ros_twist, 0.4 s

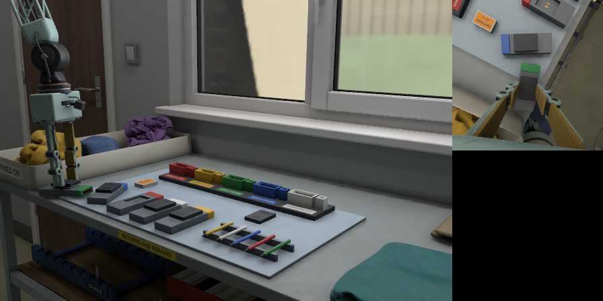R 305 -444 63, 0 -8 -100, -94 -34 3, 47. Base. Camera -407 -1681 439, 74 64 -22, 66 -75 0

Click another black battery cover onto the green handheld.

twist: {linear: {x: 0.001, y: -0.002, z: -0.037}, angular: {x: 0.00, y: 0.00, z: 0.00}}
gripper: {position: 0.034}
cmd_vel: {linear: {x: 0.000, y: 0.000}, angular: {z: 0.000}}
